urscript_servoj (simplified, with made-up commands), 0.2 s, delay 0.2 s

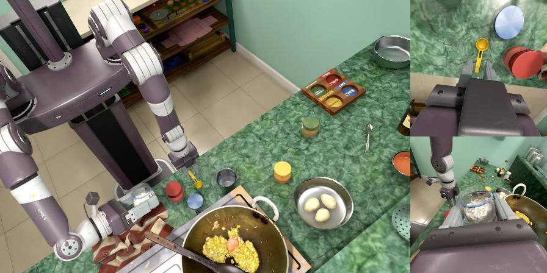R joints 2 60 42 35 -107 -85 -163, 537 4 287, -11 96 -27, 88 22 43, 65. L joints -2 56 44 84 1 -13 0, 401 178 43, 17 0 -99, -2 -100 0, 28. Torso joints 905. Base. Camera 1008 33 1050, -56 22 -80, 55 82 -16
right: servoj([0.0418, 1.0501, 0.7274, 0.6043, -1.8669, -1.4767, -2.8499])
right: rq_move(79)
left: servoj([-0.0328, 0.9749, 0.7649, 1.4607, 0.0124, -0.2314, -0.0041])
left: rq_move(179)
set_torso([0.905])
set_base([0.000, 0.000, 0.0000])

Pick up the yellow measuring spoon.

right: servoj([0.0418, 1.0522, 0.7254, 0.6028, -1.8668, -1.4760, -2.8479])
right: rq_move(106)
left: servoj([-0.0271, 0.9473, 1.0527, 1.5259, -0.0063, -1.0165, 0.0102])
left: rq_move(171)
set_base([0.000, 0.000, -0.0001])
